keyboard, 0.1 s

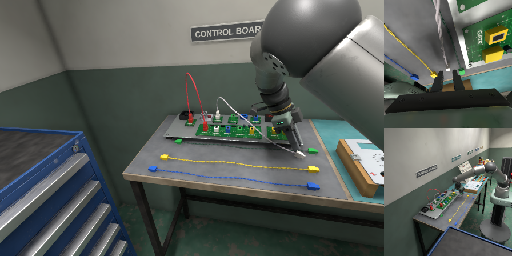R 296 387 520, 39 89 -24, 52 0 85, 22. Base. Camera 438, -5 49 87, 100 10 0

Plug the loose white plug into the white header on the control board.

> d1 f7 s1
